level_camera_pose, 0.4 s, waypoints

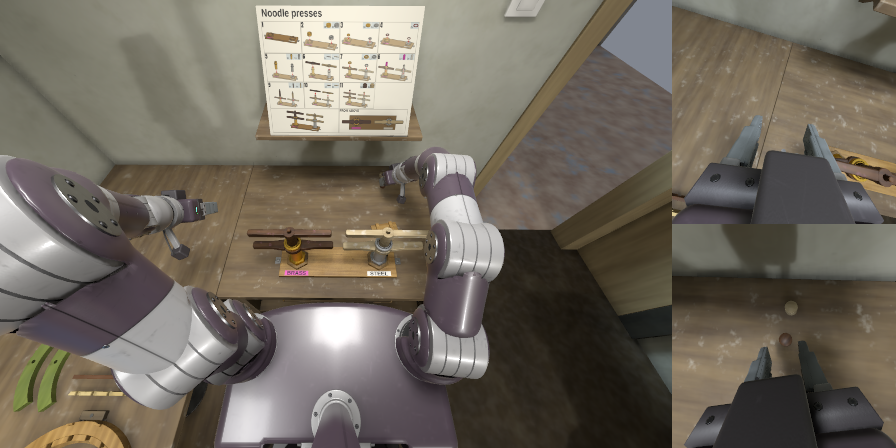R 210 694 658, -15 82 55, 97 1 25, 40. L -357 483 362, -6 76 65, 100 0 9, 60. Base. Head 0 57. Camera 759, 0 84 54, 100 0 0
R552673415485582555597501525040 L411621340494576565600500509060 B500500500 E500500

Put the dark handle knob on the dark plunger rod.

R551684422486582556597500524040 E499500
